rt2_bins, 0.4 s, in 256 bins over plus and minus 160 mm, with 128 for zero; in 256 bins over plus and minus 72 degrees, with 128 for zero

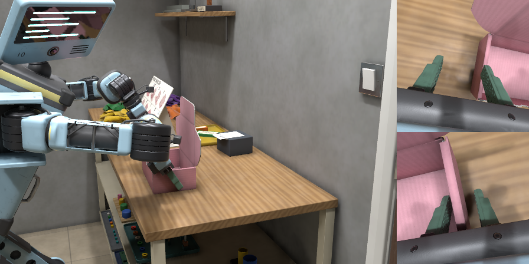R 518 -136 29, 50 -8 -86, -10 -99 4, 36. L 516 142 144, 52 -6 -85, -10 -99 0, 60. Base. Camera 110 -1404 572, 34 90 -27, 93 -36 -2

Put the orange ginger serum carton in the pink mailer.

0 117 100 188 133 134 119 161 128 128 128 128 128 128 117 128 128 128
